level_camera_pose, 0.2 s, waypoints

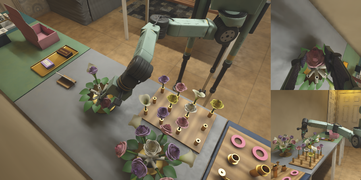R -146 570 375, -61 79 -2, -79 -60 14, 45. Base. Camera 737, -2 79 61, 100 3 0
R463642344439579498421440514045 B500500500

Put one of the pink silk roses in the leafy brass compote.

R463644346439579498421440514043
